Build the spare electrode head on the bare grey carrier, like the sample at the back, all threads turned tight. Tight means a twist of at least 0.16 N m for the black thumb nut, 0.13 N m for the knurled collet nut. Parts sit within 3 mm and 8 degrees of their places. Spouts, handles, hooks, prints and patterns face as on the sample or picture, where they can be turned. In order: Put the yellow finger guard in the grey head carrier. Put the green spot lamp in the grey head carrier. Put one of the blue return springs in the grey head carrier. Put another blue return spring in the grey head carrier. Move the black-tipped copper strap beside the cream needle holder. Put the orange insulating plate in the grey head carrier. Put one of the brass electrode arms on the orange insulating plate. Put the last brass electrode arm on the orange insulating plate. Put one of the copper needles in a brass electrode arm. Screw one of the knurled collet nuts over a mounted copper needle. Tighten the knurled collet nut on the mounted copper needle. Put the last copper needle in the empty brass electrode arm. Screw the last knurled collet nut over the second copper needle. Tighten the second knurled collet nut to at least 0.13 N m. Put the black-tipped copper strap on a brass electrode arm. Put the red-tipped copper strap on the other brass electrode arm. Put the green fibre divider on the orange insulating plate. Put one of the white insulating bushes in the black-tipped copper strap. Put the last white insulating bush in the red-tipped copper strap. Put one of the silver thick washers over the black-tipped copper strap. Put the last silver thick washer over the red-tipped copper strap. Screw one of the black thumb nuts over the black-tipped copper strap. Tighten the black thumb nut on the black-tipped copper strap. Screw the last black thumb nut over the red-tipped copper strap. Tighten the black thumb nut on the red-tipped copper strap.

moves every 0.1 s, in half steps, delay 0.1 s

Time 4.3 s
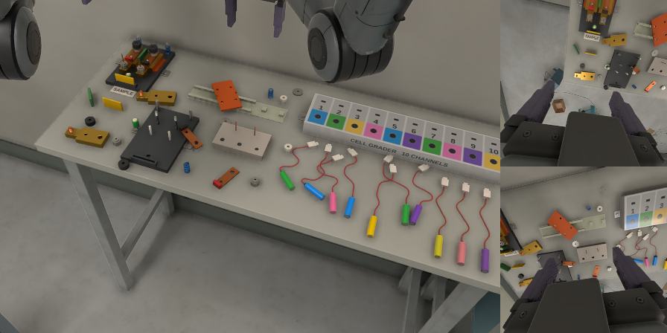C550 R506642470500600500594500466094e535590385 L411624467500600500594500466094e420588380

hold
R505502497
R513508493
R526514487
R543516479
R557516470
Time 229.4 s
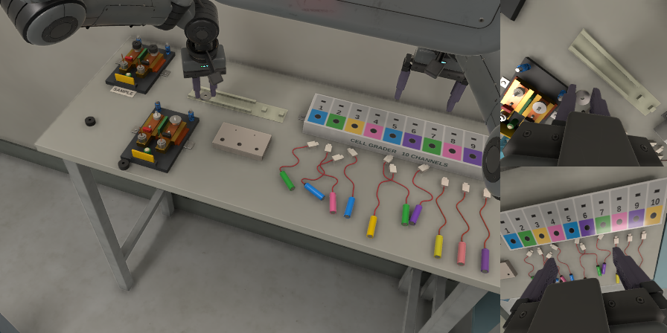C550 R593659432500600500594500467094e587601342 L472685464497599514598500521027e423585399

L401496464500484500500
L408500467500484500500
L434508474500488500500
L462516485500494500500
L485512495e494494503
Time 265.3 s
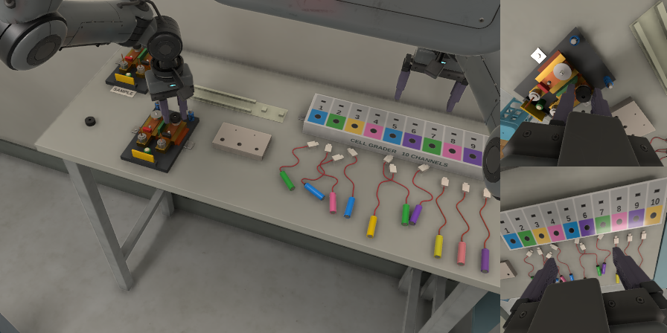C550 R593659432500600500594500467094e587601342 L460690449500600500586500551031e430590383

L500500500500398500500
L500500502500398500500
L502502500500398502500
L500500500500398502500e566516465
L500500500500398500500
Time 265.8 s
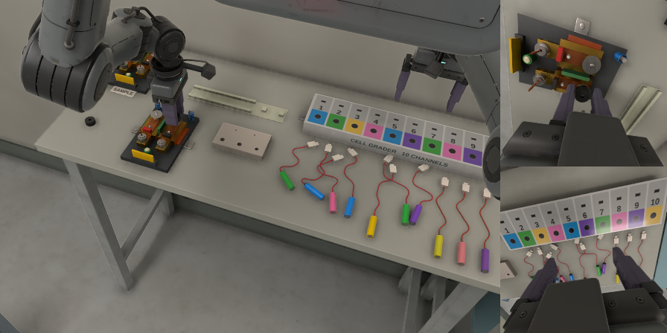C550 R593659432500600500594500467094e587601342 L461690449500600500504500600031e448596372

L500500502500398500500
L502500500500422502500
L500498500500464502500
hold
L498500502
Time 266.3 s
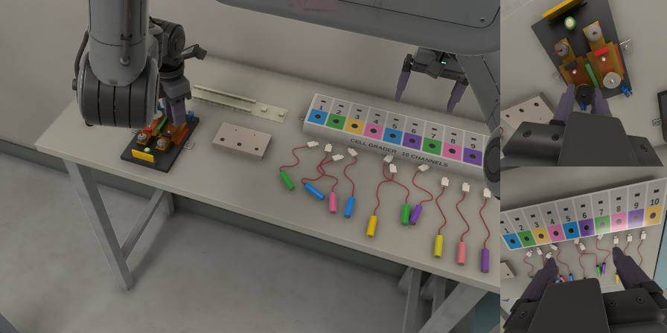C550 R593659432500600500594500467094e587601342 L460690449500600499442501581031e460598368

hold
L500500500502502500488
L500500500
L500500500500500500500
hold
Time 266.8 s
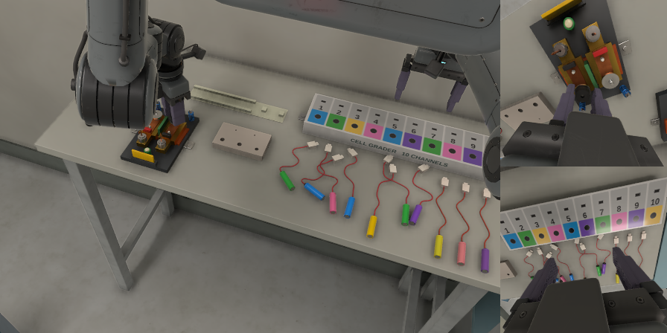C550 R593659432500600500594500467094e587601342 L460690449500600500442500582031e460598368

hold
L500500502
hold
hold
L500500502500544500500
L500500502500588500500
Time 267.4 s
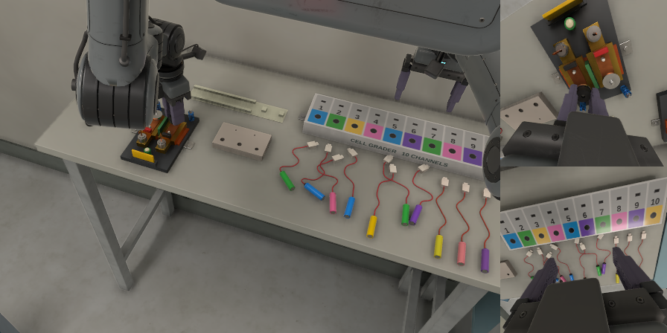C550 R593659432500600500594500467094e587601342 L460690449500600500454500589023e458598369

L500500502500602500500e429490524
L500500502500602500500
L500500502502602500500
L500500502502604500500
L500500502502604500500e424472547
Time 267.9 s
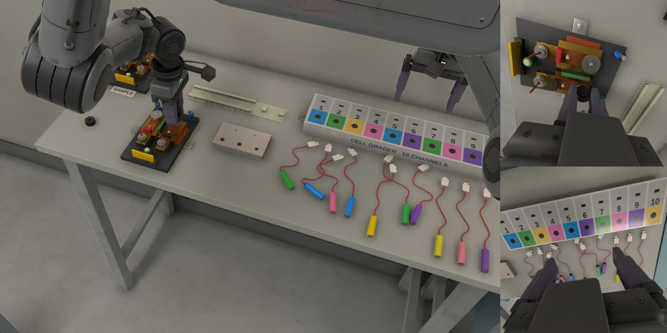C550 R593659432500600500594500467094e587601342 L460690449501600500538500592023e443595375

L500500502500604502500
L500500502500604502500
L500500502500602500500
L500500502500602500500
L500500502500604500500
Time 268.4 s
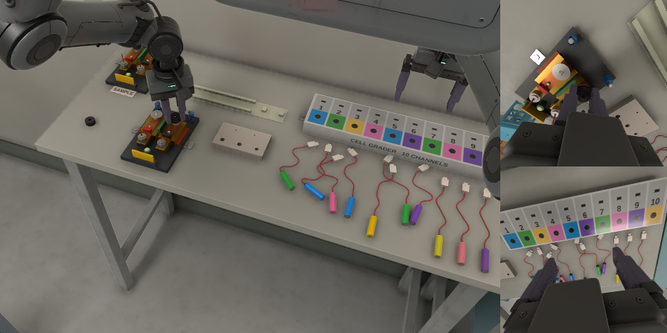C550 R593659432500600500594500467094e587601342 L461690449500600500599500511023e423586391

L500500502502604500500
L500500502502604500500
L498500502500604500500
L498500502500602500500
L498500502500602500500
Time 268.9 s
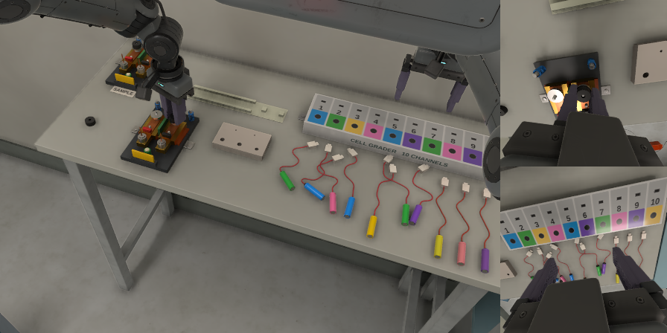C550 R593659432500600500594500467094e587601342 L461690449501600500571500429023e416579401

L498500502500602500500
L498500502500602500500
L498500502500604502500
L498500502502604502500
L498500502502602500500
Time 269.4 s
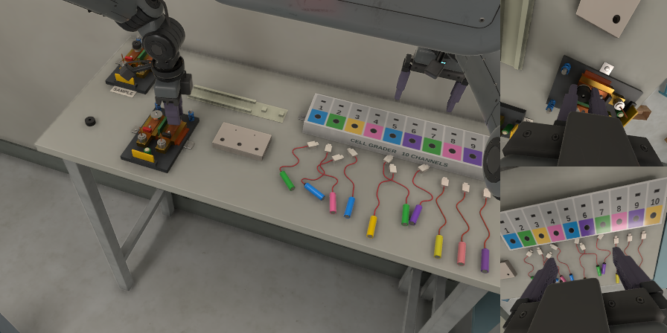C550 R593659432500600500594500467094e587601342 L461690449500600500481500402023e413573412

L498500502500602500500
L498500502500604500500
L498500502502604500500
L498500502502602500500
L498500502502602500500
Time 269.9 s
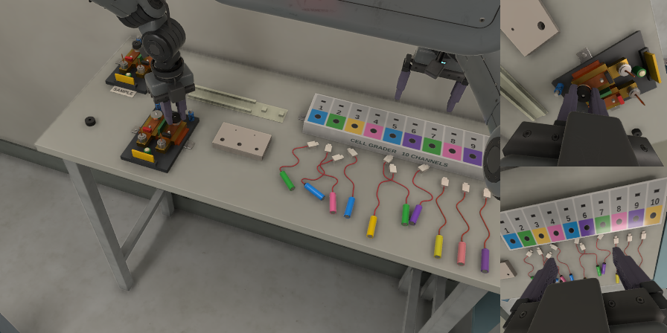C550 R593659432500600500594500467094e587601342 L460690449501600500405500470023e413568421

L498500502502602500500
L498500502502602500500
L498500502500596500500
L498500502500560500500
hold
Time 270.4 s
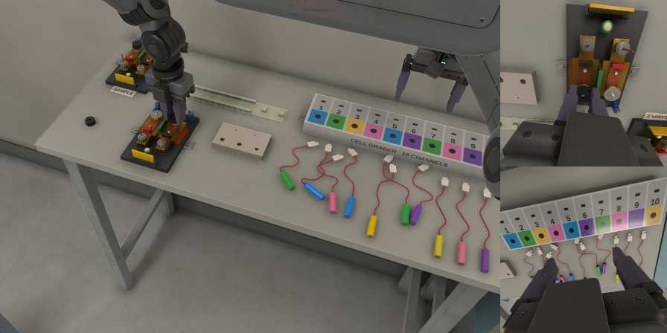C550 R593659432500600500594500467094e587601342 L460690449501600500414501550023e413565426

L498500502502504500500
hold
hold
L498500502500546502500
L498500502500592502500
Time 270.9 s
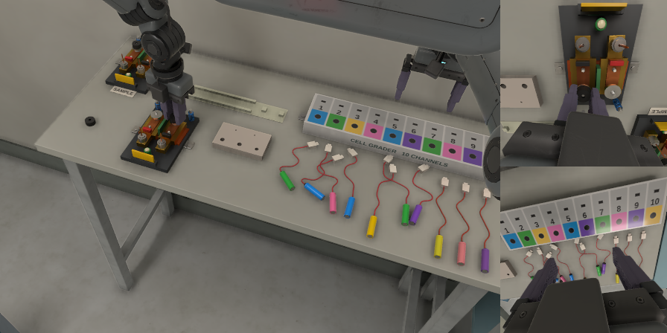C550 R593659432500600500594500467094e587601342 L460690449501600500417501555023e413565426

L498500502500608500500
L498500500500600500500
L496500501500562502500
hold
L498500502500506500500
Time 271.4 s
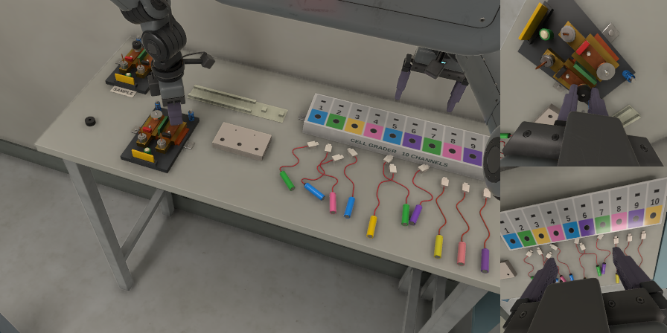C550 R594659432500600500594500467094e587601342 L461690449500600500479500598022e414563431

hold
hold
L498500502500500500512
hold
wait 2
L500500500
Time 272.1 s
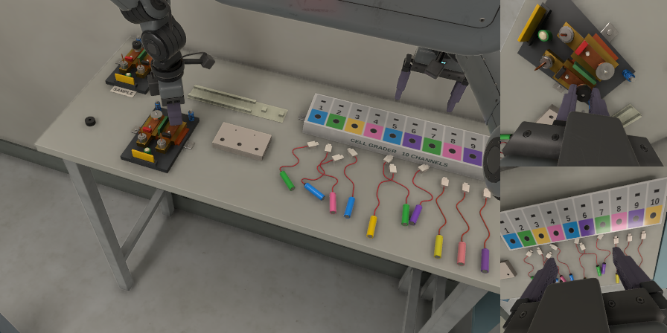C550 R593659432500600500594500467094e587601342 L460690449500600500479500598034e414562431

hold
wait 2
L500498500
L500486500500494500500
L498474500500480500500
L490476500500452500500
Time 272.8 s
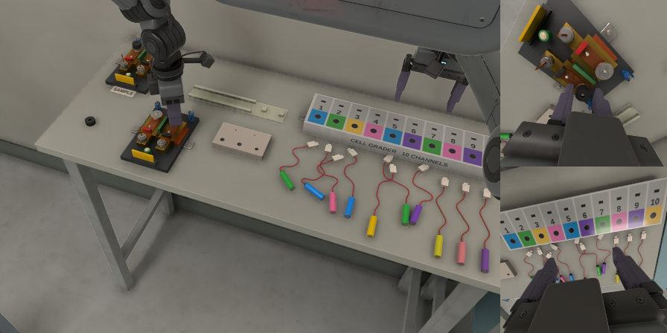C550 R593659432500600500594500467094e587601342 L460688449501600500476500597034e413561431

L484482501500424500500
L478488502500412502500
L476494505500408500500
L474498503500408500500
L472500503500410500500
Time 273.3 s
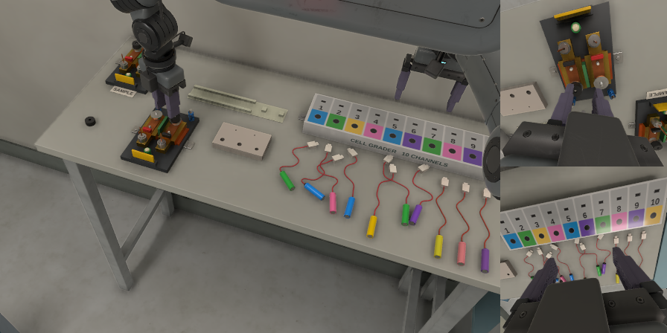C550 R593659432500600500594500467094e587601342 L456685450500600500421500561034e409559427

L474500503500410500500
L474500503500408500500
L474500503500408500500
L474500503500408500500
L474500505500410500500
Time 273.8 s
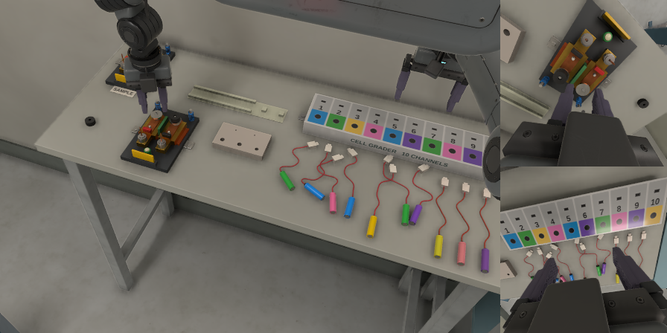C550 R593659432500600500594500467094e587601342 L448684451500600500405500470034e406558422

L474502505500410500500
L474502503500410500500
L474502503500408500500
L474504503500408500500
L474504503500410500500
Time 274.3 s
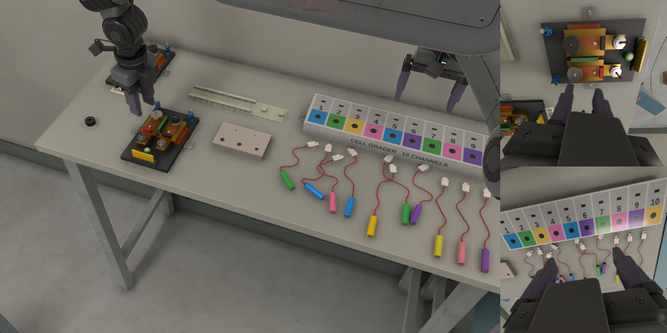C550 R593659432500600500594500467094e587601342 L440685452500600500462500407034e404558418

L474504503500410500500
L474504503500408500500
L476504503500410500500
L474506503500410500500
L474506503500408500500
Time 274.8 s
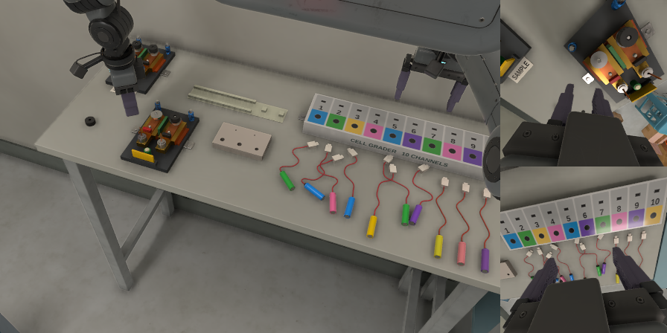C550 R593659432500600500594500467094e587601342 L434686453500600500539500408034e403559414

L474506503500408500500e500506488
L474504505500410500500
L474504505500410500500
L476506501500410500500
L476506503500410500500
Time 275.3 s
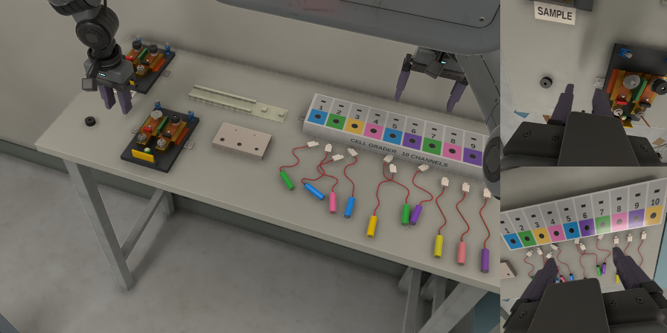C550 R593659433500600500594500467094e587601342 L426688454500600500598500479034e403562408

L474506505500408500500
L474506503500408500500
L474506503500410500500
L474506503500410500500
L474506503500410502500
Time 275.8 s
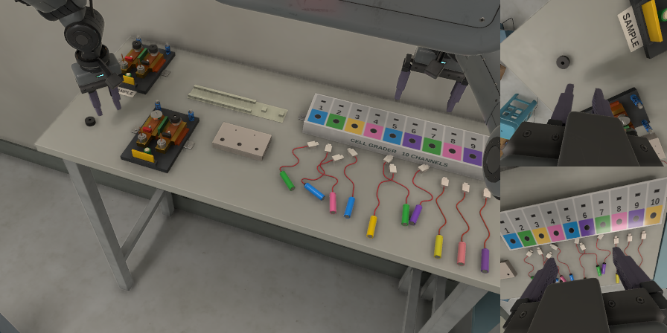C550 R593659432500600500594500467094e587601342 L419689455500600500578500562034e406568402

L474506503500410502500
L474506505500410500500e515522483
L474506505500410500500e521526482
L475504507502408500500e539544468
L476506503500410500500e559560460
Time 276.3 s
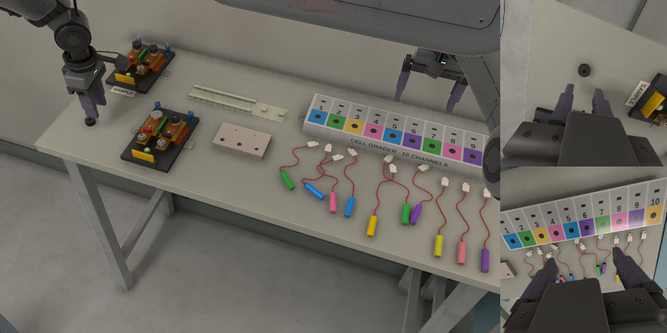C550 R593659432500600500594500467094e587601342 L412691456500600500511500599034e410574397

L475508499500424500500e565560469
L476506503500440500500e556546483
L484502501500466502500e533524493
L494500501500490502500e510506498
hold
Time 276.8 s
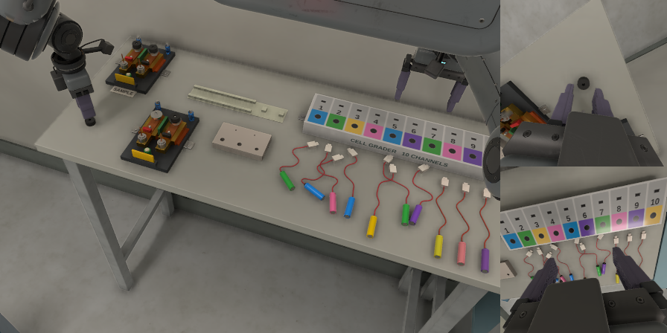C550 R593659432500600500594500467094e587601342 L407692456500600500450500586034e424586391

hold
hold
hold
L500514500e511508504
L500528500e520514510
L504536499e517512515
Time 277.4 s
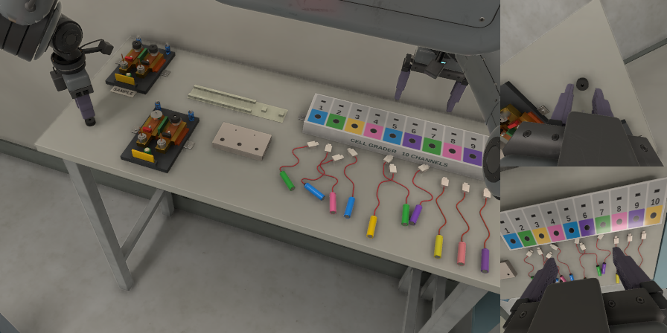C550 R593659433500600500594500467094e587601342 L406693456500600500450500586034e425587391

L500536500
L500528500
L500516500
L500508500
L500502500
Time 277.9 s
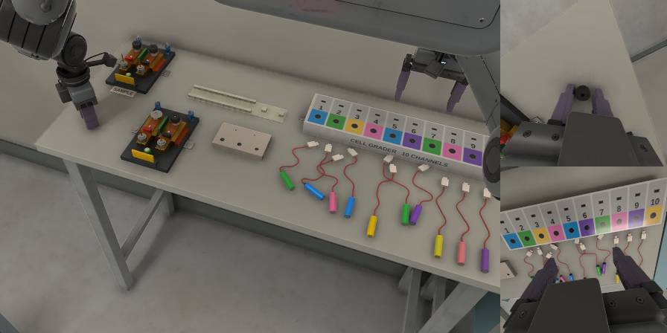C550 R593659432500600500594500467094e587601342 L407701456500600500450500587034e428589395

hold
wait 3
L500500500500500500485
hold
hold
hold
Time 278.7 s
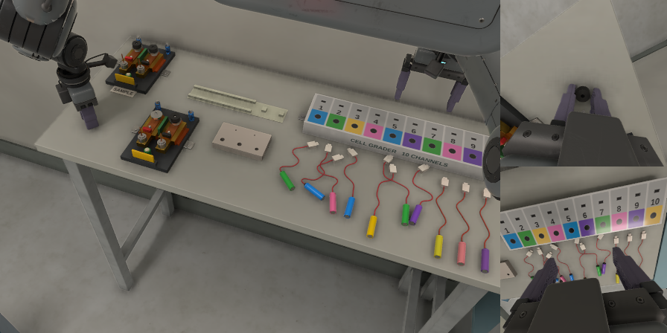C550 R593659432500600500594500467094e587601342 L407702456500600500450500587023e428589396

hold
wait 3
L500482500
L506464501e504504471
L530454498500496500500e532520453
L560452494500490500500e564534443
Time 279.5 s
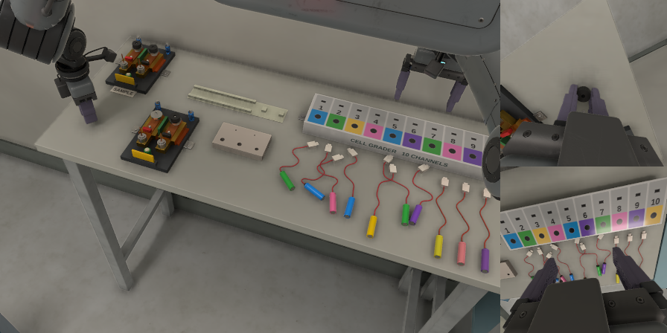C550 R593659433500600500594500467094e587601342 L408696456500600500450500586023e428589392

L584460492500486500500e589540446
L594468492500486500500e603538453
L598474493500486500500e608530459
L600478493498486500500e593518464
L601482495498486500500e566508465
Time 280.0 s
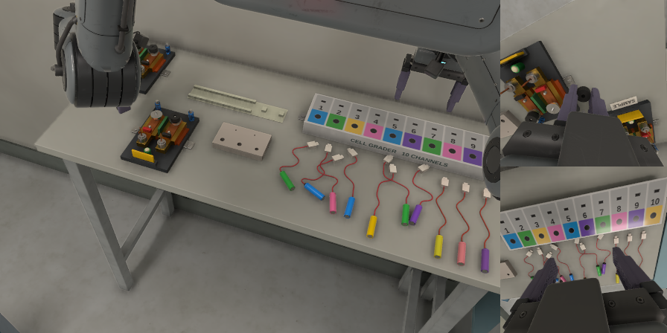C550 R594659432500600500594500467094e587601342 L435686454500600500438500578023e456599376

L593490496500488500500e551502468
L562506496500492500500e527500481
L530520498500494500500
L504516501
L500506500
